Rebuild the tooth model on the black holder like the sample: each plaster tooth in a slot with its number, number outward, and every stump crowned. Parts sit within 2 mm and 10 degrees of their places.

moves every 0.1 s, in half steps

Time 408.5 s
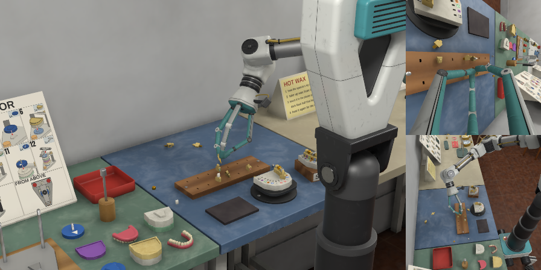C524 R510695652462573443414450493001t500500696i510505698m490502698e613609650

R430502467543426559500e453518493
R434508468543426557500
R439516472541430553500
R452524477533442542500
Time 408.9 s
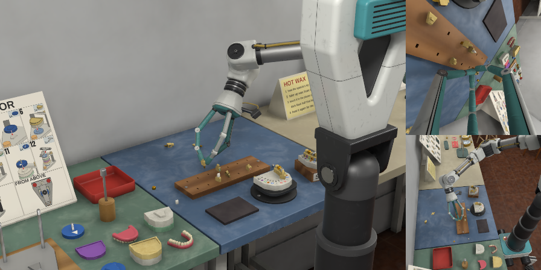C524 R499697648462575445445434449001t500501696i510504698m491501697e606612649

R465530484524458531500
R480522490514476518500
hold
hold
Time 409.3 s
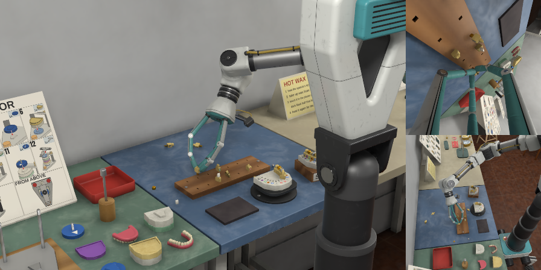C524 R496701647462575446460434436001t500501696i510504698m491501697e601615647

hold
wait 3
R500502497
R501504498
R500508497
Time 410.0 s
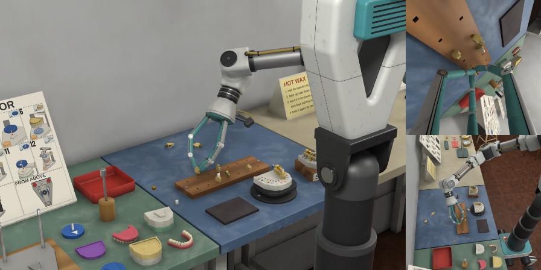C524 R496701647462575446460434436001t500501696i510504698m491501697e601615647

R501508498
R501508496
R500506497
R500504497
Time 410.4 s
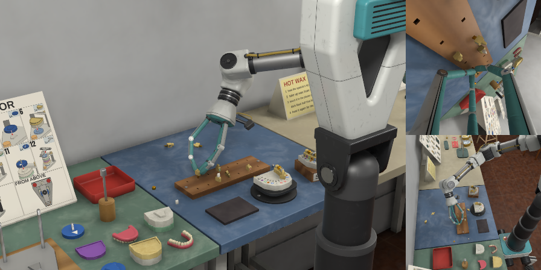C524 R496703647462575446460434436001t500501696i510504698m491501697e600616646

R500502497
hold
R500500497
hold
hold
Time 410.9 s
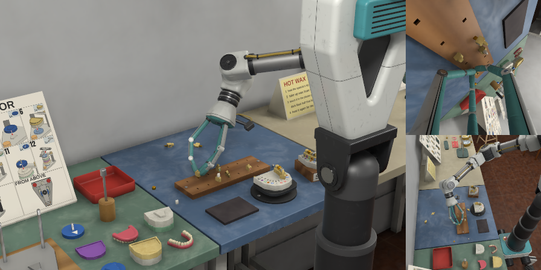C524 R496704647462575446460434436001t500501696i510504698m491501697e600616646

hold
hold
R500498497
R500500497t500498501i494498498m505501499
hold
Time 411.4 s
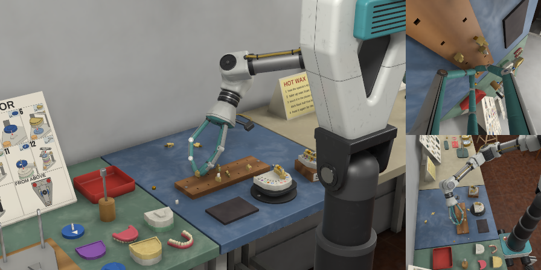C524 R496704647462575446460434436001t500500696i510504698m491501697e600616646

R500502497t500499501
R500502497
hold
R500500497
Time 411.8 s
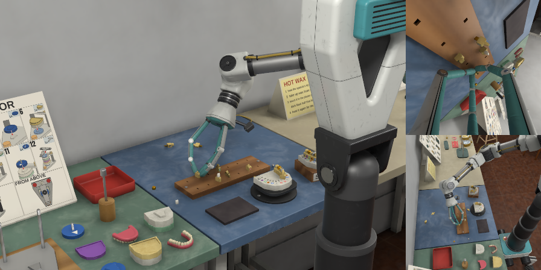C524 R496704647462575446460434436001t500499697i511505699m491501697e599616646

hold
hold
Rt500498500i495499498m504502499
Rt500491501i500501499m499505500
Rt500484502i505504501m494507502
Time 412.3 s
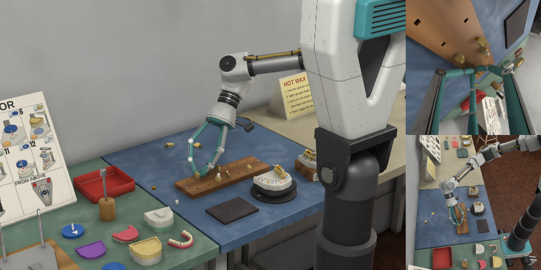C524 R496704647462575446460434436007t500494697i511506698m490504697e599616646

Rt500485502i506505501m492507502
R501500498t500484502
Rt500484503
Rt500484503i501500500
Rt500483504
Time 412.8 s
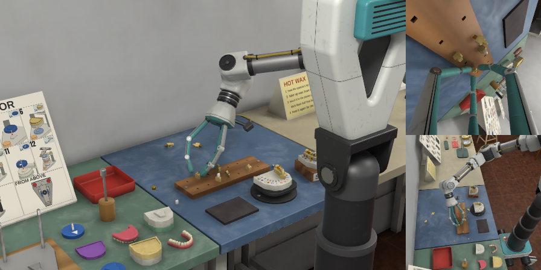C524 R495704647462575446461434436022t500488697i517510699m483510699e599616646

R503504500502500497500t500482504
R504504498505502494500t500481505
R502502497511506488500t500480505
R504500495519512482500t500479505
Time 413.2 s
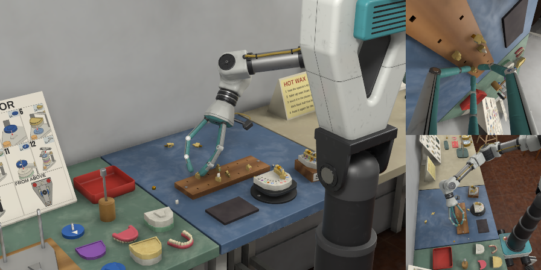C524 R495703646464578449457437435024t500485698i517510699m483510699e600616646

R502498491525518476500t500478505
R501496488530522470500t500478505e507470518
R501498486535524466500
R499498484536524465500t500481504
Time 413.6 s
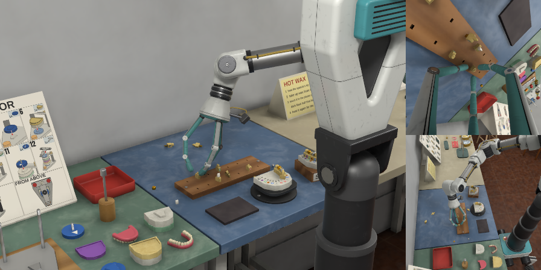C524 R495702646473590467441457432029t500477700i517510699m483510699e601611649

R498502483537524463500
R496504485537526463500t500486502
R495506484537526463500t500490502
R494508485537526463500t500494501
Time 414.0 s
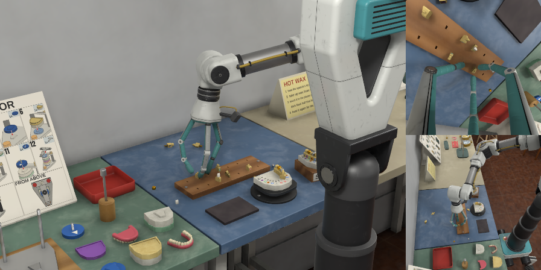C524 R495703645489599489425485435035t500468702i517510699m483510699e593608649

R494506488530522470500t500499501
R496504492520514480500t500503500
Rt500505499
Rt500507498
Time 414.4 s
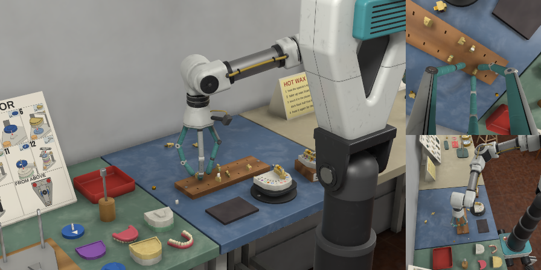C524 R495704645500600500420500441033t500471702i517510699m483510699e585608647

Rt500508498
Rt500507498
hold
Rt500502500
hold
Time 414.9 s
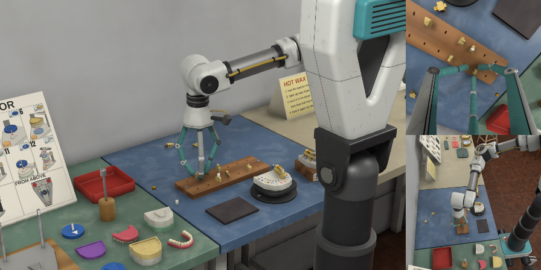C524 R495704645500600500420500441027t500480700i517510699m483510699e584608647

hold
hold
R500488497
R500478497
R500462497
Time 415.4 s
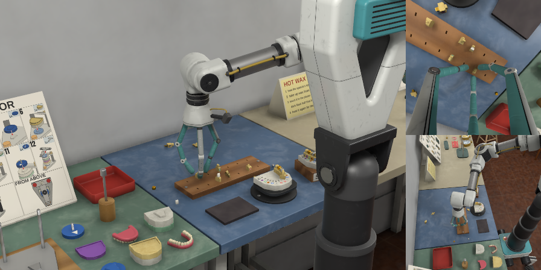C524 R495702645500600500420500441027t500480700i517510699m483510699e584608648

R502454497
R508452493507500498500
R517458490513498492500
R539470481529498484500
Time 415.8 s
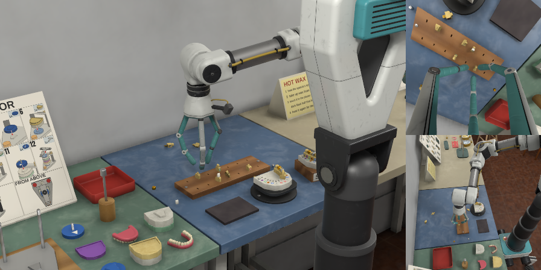C524 R497695645502600505420504440027t500480700i517510699m483510699e585605649

R559482474542496477500e484486501
R572496467552496471500
R576504469554496471500
R561516475545498476500
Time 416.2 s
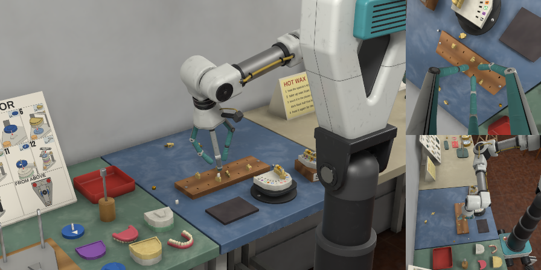C524 R509694642517593531424533444027t500480700i517510699m483510699e582604649

R540522483533498482500
R523520490
hold
R502504497502500497500
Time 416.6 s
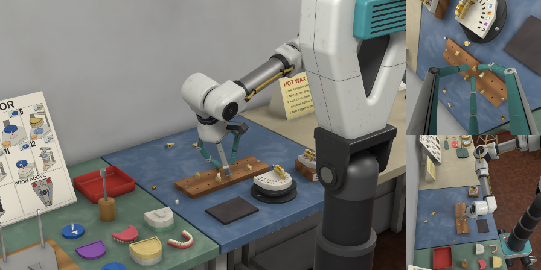C524 R514697641522588541427543447027t500480700i517510699m483510699e579607646

R500500497501500498500
hold
R500498497
hold
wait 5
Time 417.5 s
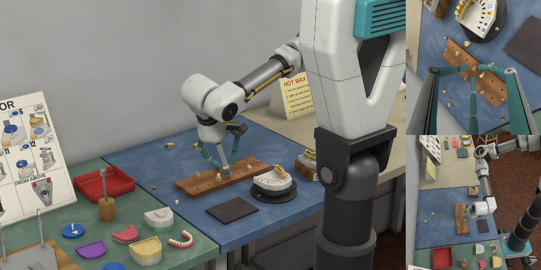C524 R514697641522588541427543447027t500480700i517510699m483510699e578607646

R502510504501498498500
R506520509
R509526512501498498500
R507524510
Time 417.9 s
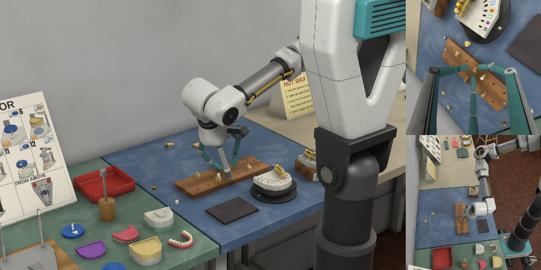C524 R515700643523588542428544447027t500480700i517510699m483510699e579608645

R504520508
R504514505
hold
hold
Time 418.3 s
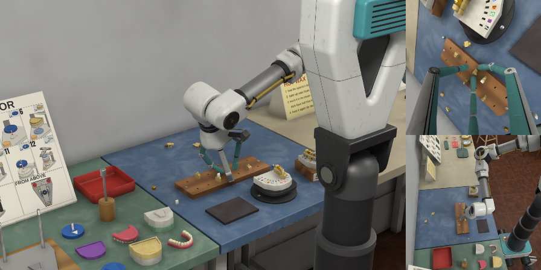C524 R515703644523588542428544447027t500480700i517510699m483510699e579609645

hold
Rt500503500i498499500m502499500
Rt500506500i496498500m504498500
Rt500506500i496498500m504498500
Rt500506500i496498500m504498500
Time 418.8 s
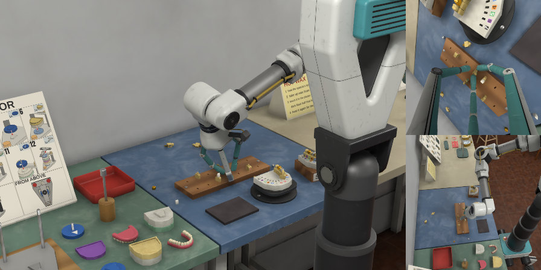C524 R515703644523588542428544447018t500486700i514508699m486508699e579609645

Rt500506500i496498500m504498500
Rt500506500i499500500m500499500
Rt500506500m499500500
Rt500506500m500501500
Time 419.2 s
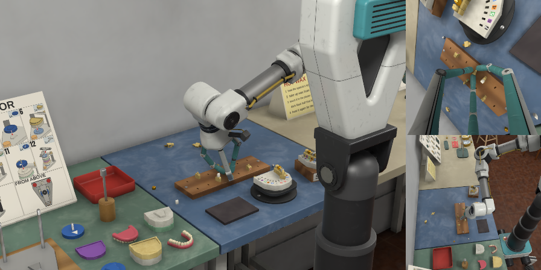C524 R515703644523588542428544447012t500494700i513507700m486507700e579609645

Rt500502498i495497498m506498498
Rt500503498i492495497m509496497
hold
Rt500504499i492497498m507496498
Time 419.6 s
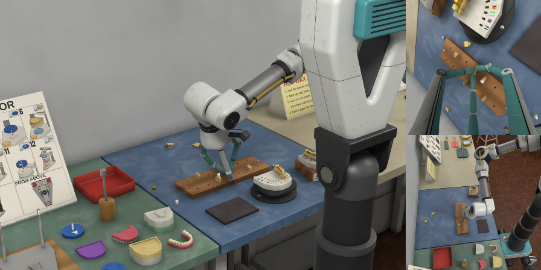C524 R515703644523588542428544447008t500496699i512505699m488506699e579609645

Ri492498498
Rt500503499
Rm508496498
hold
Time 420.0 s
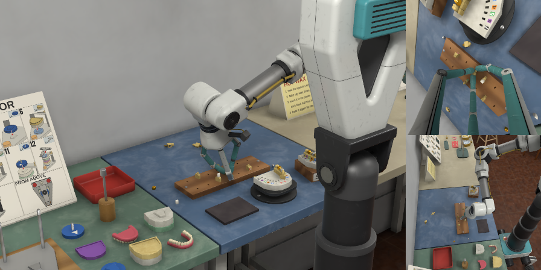C524 R515703644523588542428544447007t500497699i511506699m487506699e579609645

Ri493497498
R502496501492500504500
R505496506479502512500
R508494513466504519500
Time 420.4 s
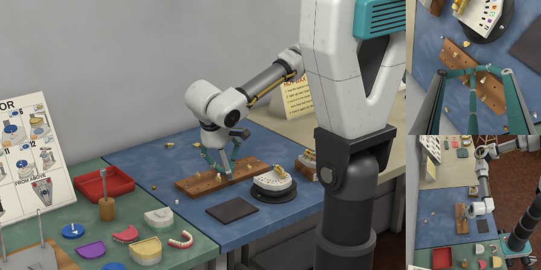C524 R515703644521590538427541445007t500497699i512506699m488506700e582608646

R510494517458504523500
R510494517456504525500e590478533
R509496514458504523500
R508496513462504521500
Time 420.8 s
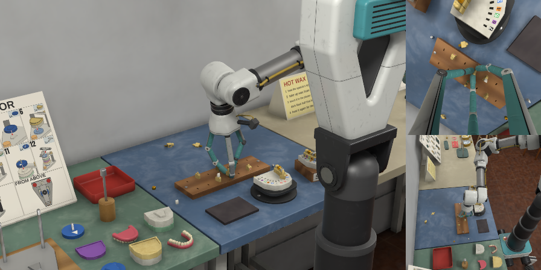C524 R516703646509598516421517440007t500497699i512506699m488506700e596605651

R504496511468504519500
R504498508478504513500
R503502502
hold
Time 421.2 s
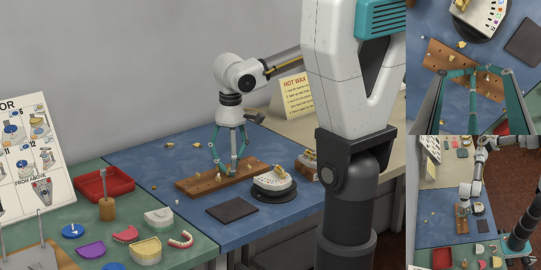C524 R517703646501600502420501441007t500497699i512506699m488506700e604604653

R500504497
hold
R500502497
hold
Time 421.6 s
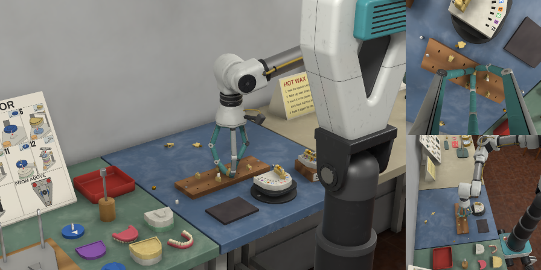C524 R517704646500600500419500441007t500497699i512506699m488506700e604605652

Rt500502499i492496497m508498497
hold
hold
Rm508497497
R500500497
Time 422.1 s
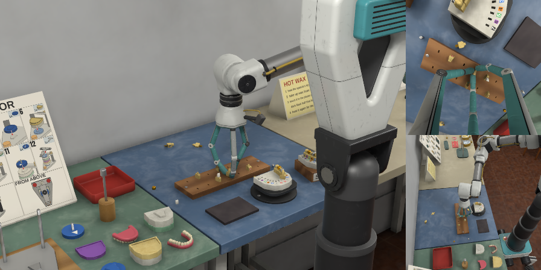C524 R517704646500600500419500441007t500497698i512505699m488506699e604605652

hold
Ri494498498m506498498
Rt500501500i498499500m502499500
Rt500499500i501500500m499500500
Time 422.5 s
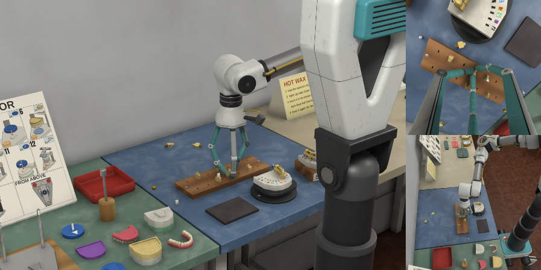C524 R517704646500600500419500441008t500496698i512506699m487506699e604605652

Rt500498500i501501500m499501500
Rt500498500i501501500m499501500
Rt500497500i502501500m498501500
Rt500493500i505503500m496503500
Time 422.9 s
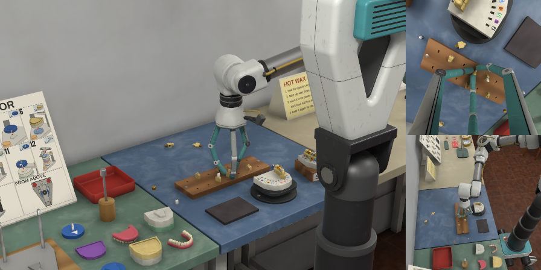C524 R517704646500600500419500441012t500494699i514506700m486507700e604605652

Rt500488501i506504500m495504500
Rt500490501i503503500m497503500
Rt500494501i499501500m500501500
hold
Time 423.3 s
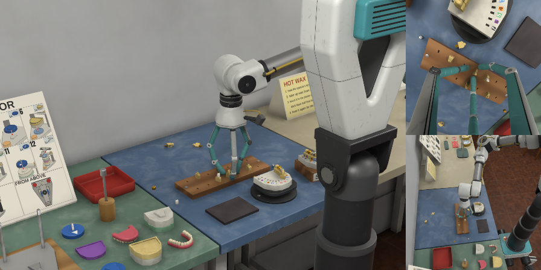C524 R517704646500600500419500441028t500481700i518510700m482510700e604605652

Rt500499500
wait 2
R500488497t500502499i498499499m502499499
R500478497t500506498i493496498m507496498
R498462499t500502500i499499500m502499500
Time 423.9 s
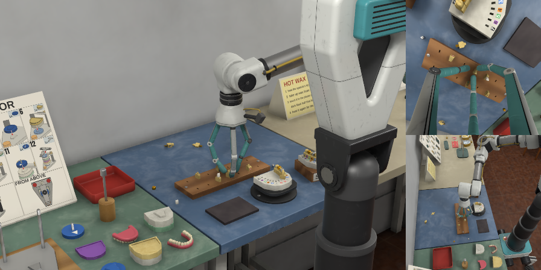C524 R517702646500600500419500441018t500485698i513507698m486508698e604604653

R498454496t500501500i498499500m502499500
R488454489t500498501i502501501m498501501
R477462478
R454478458
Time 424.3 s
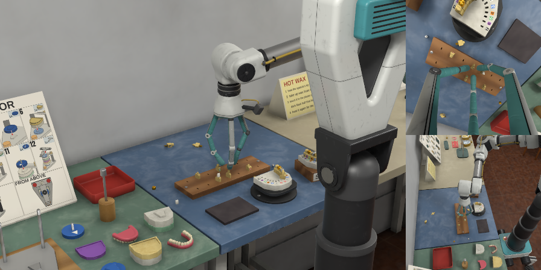C524 R514696645500600500419500441021t500483699i514508699m485509699e604602654

R433490443
R417500428500502500500e414514481
R405506419
R402512417
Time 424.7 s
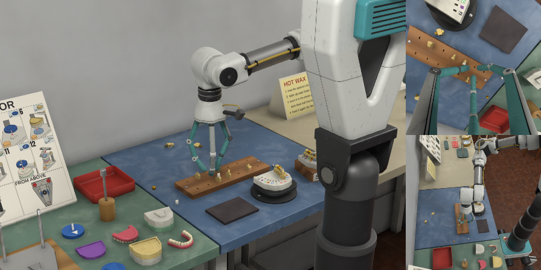C524 R501696634500600500419500441021t500483699i515508699m485509699e591604651

R403514415500502500500
R407518418
R415520424
R431526441
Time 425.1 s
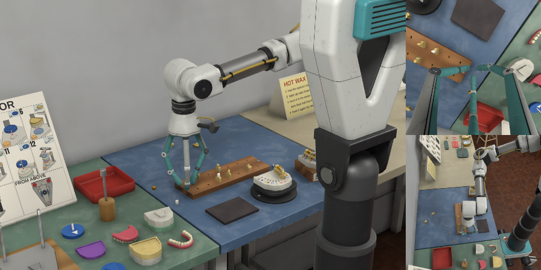C524 R485699621501600500419500442021t500483699i515508699m485509699e574608644

R452528457
R474522475
hold
hold
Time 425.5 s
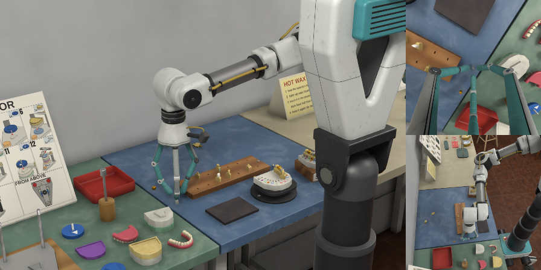C524 R481703617500600500418500442021t500483699i515508699m485509699e568611639

hold
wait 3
R500500497t500505500i496498500m504498500
R500504497
R500510497t500504500i496498500m504498500
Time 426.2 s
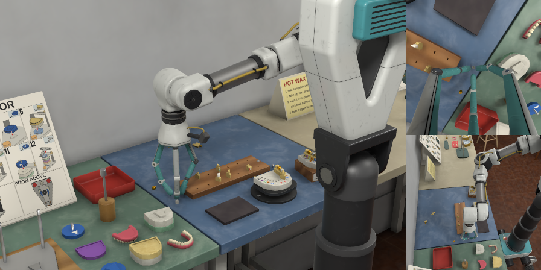C524 R481703617500600500418500442014t500487699i512507699m488507699e568611639

R501514498t500502499i497498499m503498499
R501518498t500502499i497498499m503498499
R501520498t500501500i499499500m501499500
R500518497t500501500i499499500m502499500
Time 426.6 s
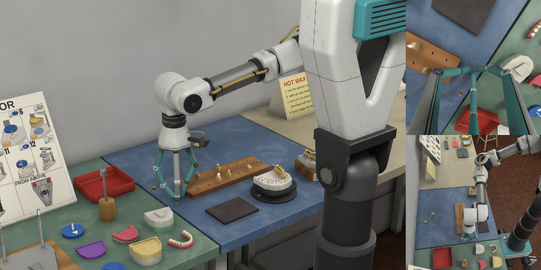C524 R481706618500600500419500442008t500489699i508505698m491505699e568612638

R500516497t500501500i499499500
Rt500499501i501501501m499501501
Rm498501501
hold
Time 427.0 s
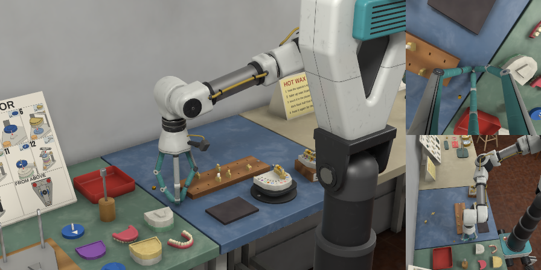C524 R481708618500600500418500442009t500489700i509505700m491506700e568613637

Rt500503500i498499500m502499500
Rt500506500i496497500m504497500
Ri496497500m504497500
Rt500502499i498499499m502499499
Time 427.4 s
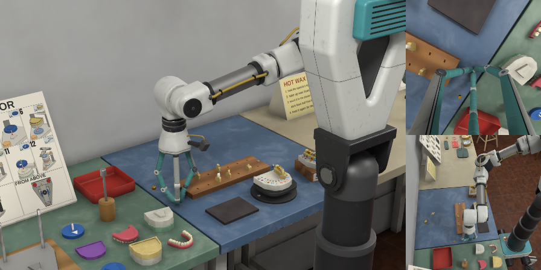C524 R481708617500600500419500442004t500492700i508504700m492504700e568613637

Rt500503498i496498498m504498498
R505500496e504494505
R510498493
R518498489
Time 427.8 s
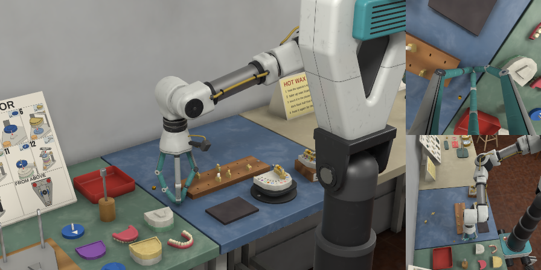C524 R482708617500600500419500442004t500492699i507504700m492505700e568613638

R522498487500502500500
R524498485
R518498486
R512500491
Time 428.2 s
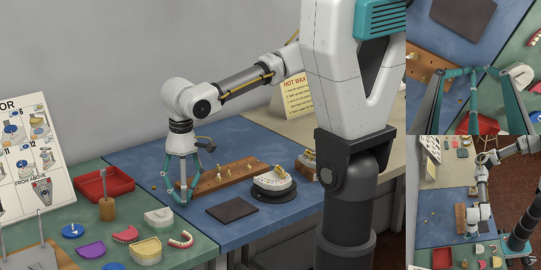C524 R485708615500600500418500443004t500492699i507504700m492505700e571613639

Rt500501500i497498499m503499499
R502498497i499499500m501500500
Rt500499500i501500500m499500500
Ri501501500m499501500
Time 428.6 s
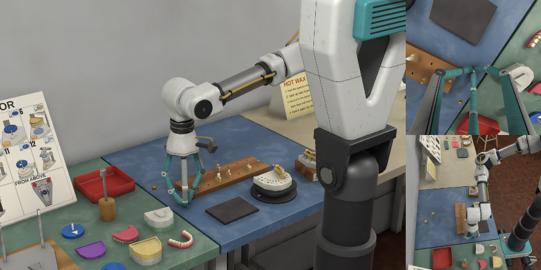C524 R486708615500600500418500443006t500491700i508505700m491505700e572614639

Rt500498500i502501500m498501500
Rt500497500i502501500m498501500
Rt500494500i505503500m495503500
Rt500494500i506503500m495503500
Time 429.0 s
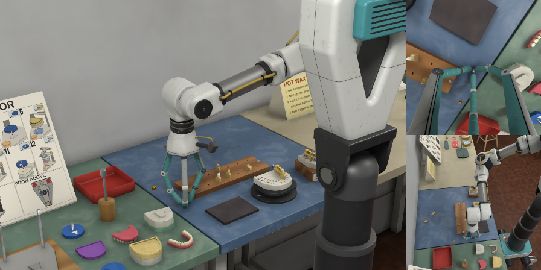C524 R486708615500600500418500443016t500486699i512507700m487507700e572614639

hold
Rt500498500
hold
R500494497
R500486497
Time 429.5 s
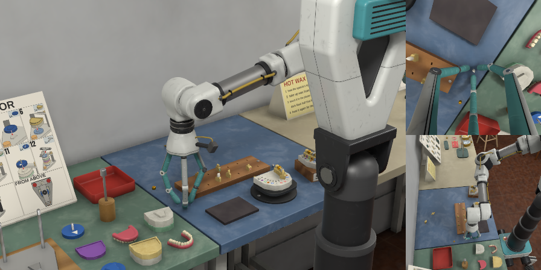C524 R486708615500600500418500443022t500483700i515509700m485509700e571614639

R500480497
R500476497
R500478497
R500480497
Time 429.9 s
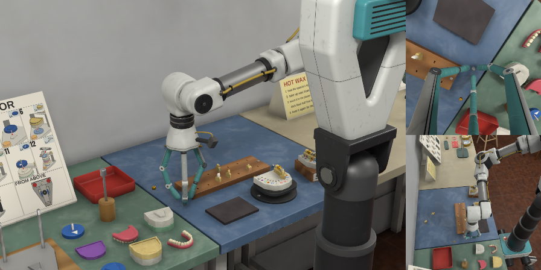C524 R486705615500600500418500443022t500483700i515509700m485509700e572612640

R500486497
hold
hold
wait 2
R508494509
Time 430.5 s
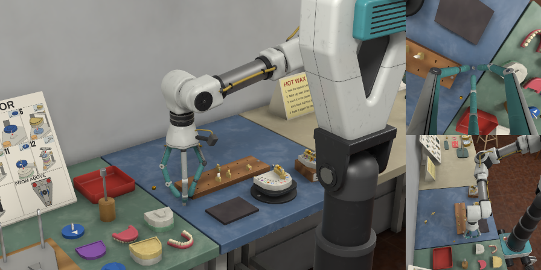C524 R486703615500600500418500443022t500483700i515509700m485509700e572612641

R517490520
R524488531
R525488534
R518492523
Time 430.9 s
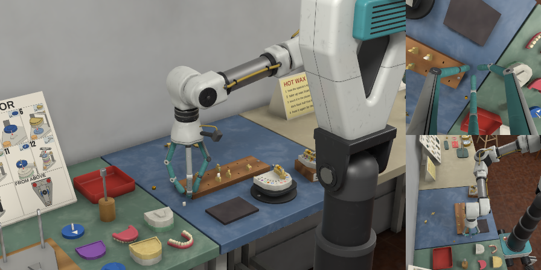C524 R489702619500600500418500443022t500483700i515509700m485509700e576610643

R509494512
hold
hold
hold
Rt500499500
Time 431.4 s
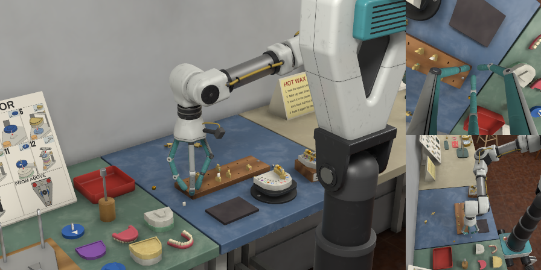C524 R490702621500600500418500443022t500483700i515509700m485509700e577610644

Rt500488503i510506503m490506503
Rt500463506i532518506m468518506
Rt500440503i552530503m447530503
Rt500441496i553531496m447530496
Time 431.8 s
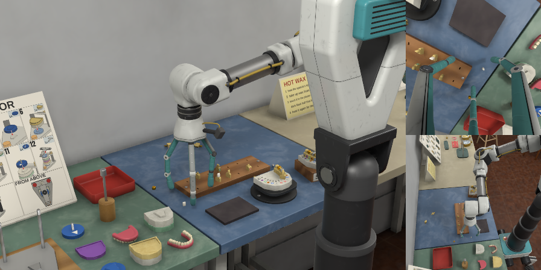C524 R490702621500600500418500443128t500428705i560535706m440535706e577610644

Rt500463494i534520493m466520493
hold
hold
hold
R500484497500510500500t500503500i498499500m502499500
